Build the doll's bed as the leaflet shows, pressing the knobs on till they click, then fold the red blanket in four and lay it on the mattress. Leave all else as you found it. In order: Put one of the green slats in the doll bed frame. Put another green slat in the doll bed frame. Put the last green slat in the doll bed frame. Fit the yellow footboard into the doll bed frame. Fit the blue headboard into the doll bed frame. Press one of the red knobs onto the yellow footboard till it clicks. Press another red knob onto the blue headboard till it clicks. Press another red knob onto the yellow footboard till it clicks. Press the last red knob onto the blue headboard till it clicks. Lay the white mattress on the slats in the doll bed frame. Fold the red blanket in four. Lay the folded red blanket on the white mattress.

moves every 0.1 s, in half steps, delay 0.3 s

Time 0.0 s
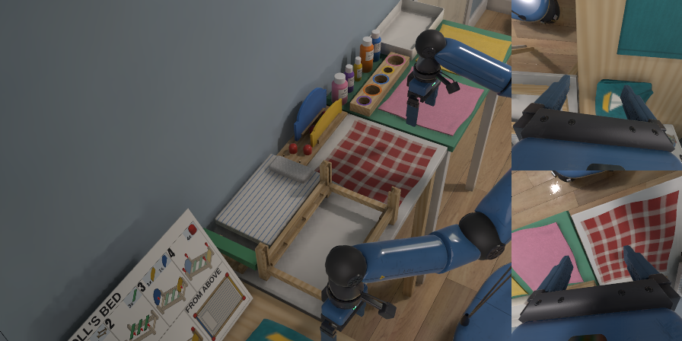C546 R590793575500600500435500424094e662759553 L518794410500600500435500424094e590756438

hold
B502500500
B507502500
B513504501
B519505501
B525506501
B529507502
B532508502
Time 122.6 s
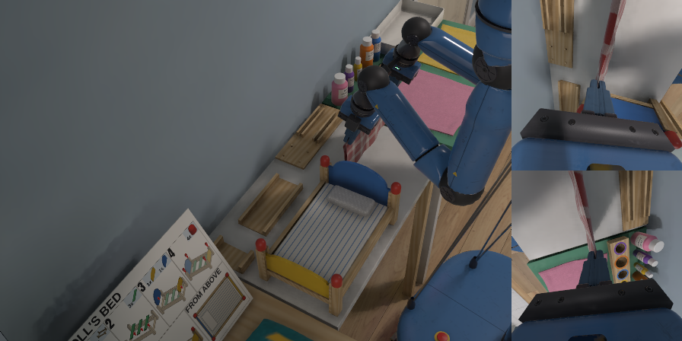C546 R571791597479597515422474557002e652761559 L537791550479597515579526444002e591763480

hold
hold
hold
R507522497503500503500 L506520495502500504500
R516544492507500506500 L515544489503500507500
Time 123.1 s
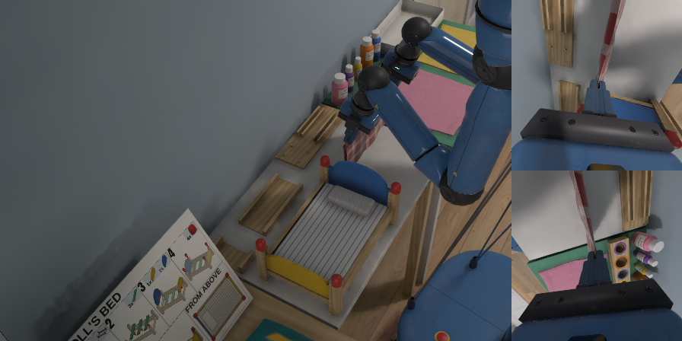C546 R571791597479597515422474557002e652761559 L537791550479597515579526444002e591763480

R524554485508500507500 L521554484506500508500
R528554480506500508500 L527556478506500508500
R534554478506500508500 L532556474506500508500
R536554477506500508500 L534552473507500510500
R537552474509500509500 L534550473507500510500
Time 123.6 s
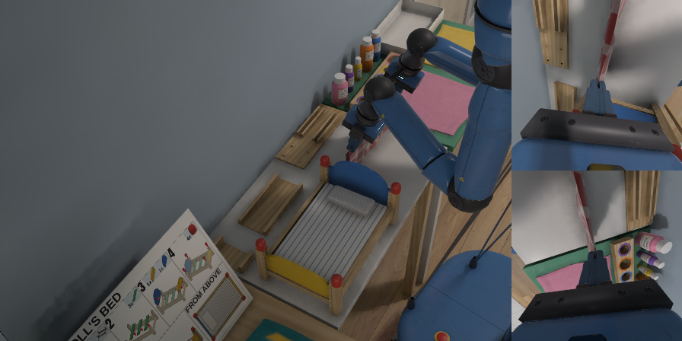C546 R573799596475595518423469556002e660763556 L539798549476595518577530444002e596763473

R538550473510500511500 L536550472508500512500
R540546473508500512500 L539548471508500512500
R539542471509500514500 L539544471510500513500
R537536474510500513500 L536536472510500513500
R532532479510500513500 L530530475510502513500
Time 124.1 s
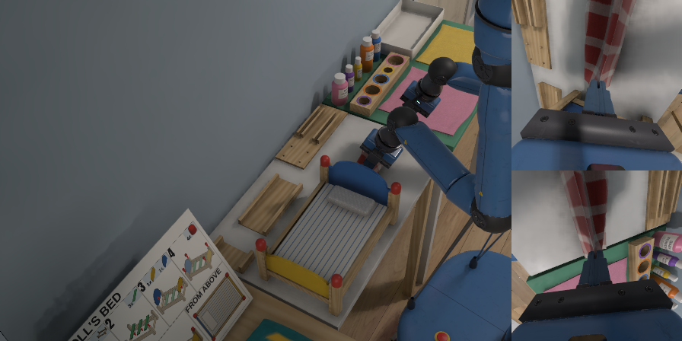C546 R583813589467591524426459553002e678763549 L548813542467591524574540447002e604761457

R528528480510500513500 L527528478510500513500
R527524481510500513519 L526524479508500512520
R516514488 L516514486504500509500
hold
hold
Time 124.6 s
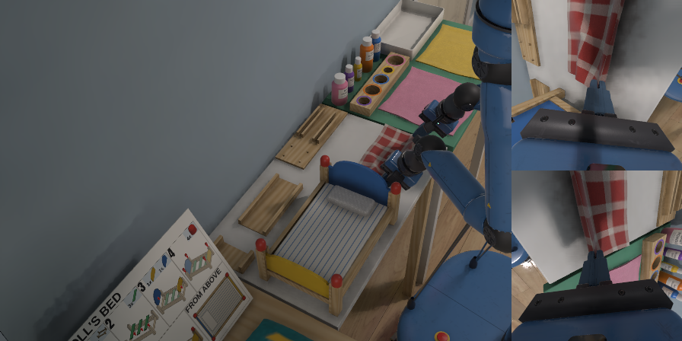C546 R592823582456584532432446549002e694760546 L558823535457584532569554451002e604757441

hold
hold
hold
R502498499
hold
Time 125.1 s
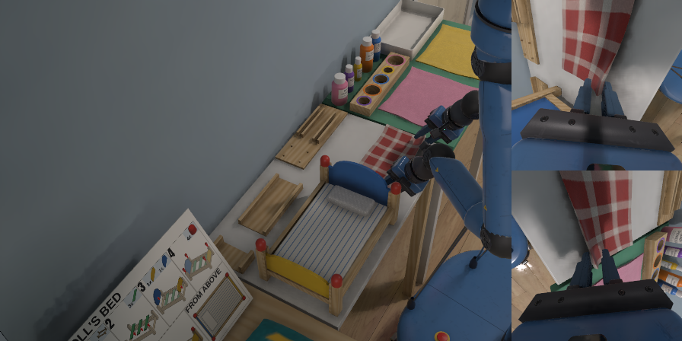C546 R594824581454582534433443548021e698759547 L560824533453582533566557452022e602756438

hold
hold
L512480492
L521462484
L526456479500502500500
L525458482497506499500
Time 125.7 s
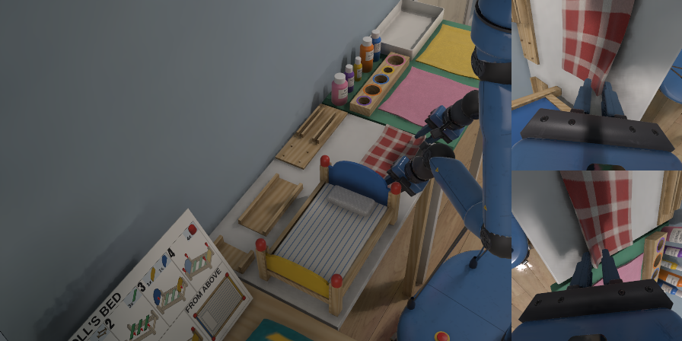C546 R594824581454582534433443548021e698759546 L560824534453582533566557452022e602756438

L521468484488520503500
R502496499 L517480485481536507500
R510480493 L515488484477542508500
R521462484500500500518 L514488483477544508500
R522454477500496500500 L516488482477546508500
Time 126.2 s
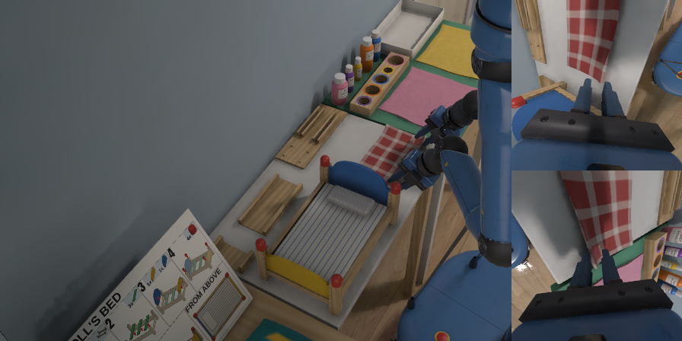C546 R594824581454582534433443548021e698759546 L566814529455583534562556445022e598752430

R514456474500490496500 L518490481476546509500
R489472466501476488500 L517490479476546509500
R459486459503460483500 L514492478477546506500
R443494458503452479500 L512492479477546506500
R441500459502450477500 L512492479476546509500
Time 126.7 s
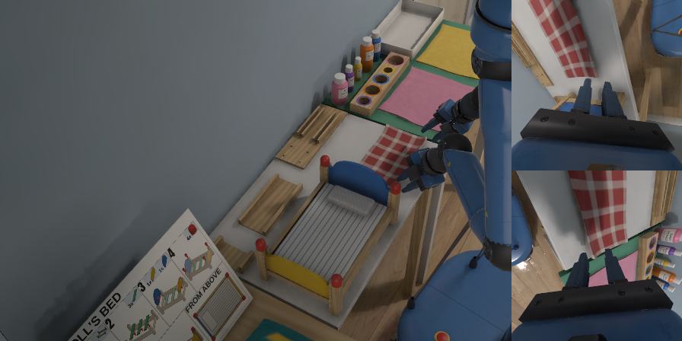C546 R599815576454583532431444545038e704756548 L571810524463587532527544414022e599749426

R441500459502450477500 L514492478476544509500
R441500459502450477500 L516494477477544508500
R441502459503450479500 L514492478477546508500
R442502461503450479500 L514492478476544509500
R445502462502450477500 L511494482479538507500
